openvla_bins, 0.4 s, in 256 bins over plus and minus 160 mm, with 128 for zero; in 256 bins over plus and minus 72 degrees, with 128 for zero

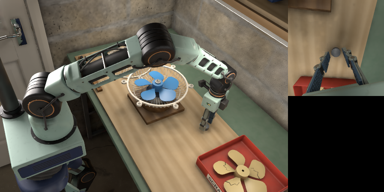R 270 115 1134, -5 71 71, 67 -50 55, 46. Base. Camera 913, 5 -71 -70

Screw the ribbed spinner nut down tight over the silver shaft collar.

127 135 134 128 128 128 85 128 128 128
